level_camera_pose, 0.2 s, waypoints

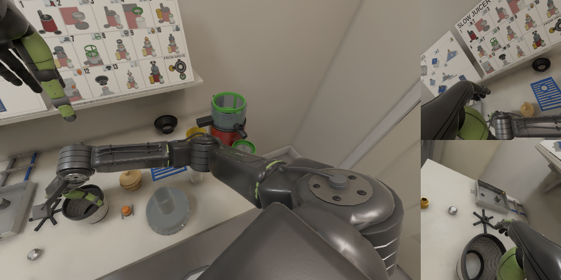R -396 500 226, 0 100 0, -99 0 13, 96, tips 15 -24 116, 21 118 117, 4 118 118, -13 119 114, -28 113 96. L -241 150 243, 0 100 0, 64 0 -77, 96, tips 15 12 123, 21 -106 124, 4 -106 125, -13 -107 122, -28 -104 102. Base. Head -40 46. Camera 604, 0 72 70, 100 0 0
R401625306500600500401500513096t500500500i500500500m500500500r500500500l500500500 L440537311500600500564500423096t500500500i500500500m500500500r500500500l500500500 B500500500 E500500

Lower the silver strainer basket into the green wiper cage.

R401629306t501501500i500500499l499502497 E502497
